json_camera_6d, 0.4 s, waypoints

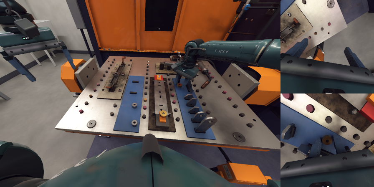R 235 -54 556, -1 71 71, -61 -56 56, 38. L -303 -79 327, 0 71 70, -78 44 -45, 110. Base. Head 5 45. Camera 381, 0 -71 -71
{"right": {"position": [0.235, -0.054, 0.556], "rotation": [-0.790, 0.431, -0.436, -0.613, -0.562, 0.556], "gripper": 0.038}, "left": {"position": [-0.303, -0.079, 0.327], "rotation": [0.631, 0.542, -0.555, -0.776, 0.445, -0.448], "gripper": 0.110}, "base": [0.000, 0.000, 0.000], "head": [0.087, 0.785]}

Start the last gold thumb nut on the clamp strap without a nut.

{"right": {"position": [0.235, -0.054, 0.556], "rotation": [-0.790, 0.431, -0.436, -0.613, -0.562, 0.555], "gripper": 0.000}, "left": {"position": [-0.303, -0.079, 0.327], "rotation": [0.631, 0.542, -0.555, -0.776, 0.445, -0.448], "gripper": 0.110}, "base": [0.000, 0.000, 0.000], "head": [0.085, 0.784]}
